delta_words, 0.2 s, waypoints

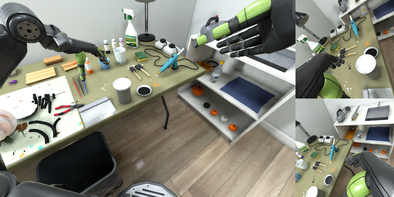R 134 109 264, -63 62 47, 71 23 66, 96, tips 15 -12 123, 21 106 124, 4 106 125, -13 107 122, -28 104 102. L -205 280 410, 5 100 6, -55 8 -83, 96, tips 15 12 123, 21 -106 124, 4 -106 125, -13 -107 122, -28 -104 102. Camera 493, 0 74 68, 100 0 0

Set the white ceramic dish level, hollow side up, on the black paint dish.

R up 1 tipaway 0 L right 35 down 9 away 6 tipaway 4 cw 15 tipleft 5
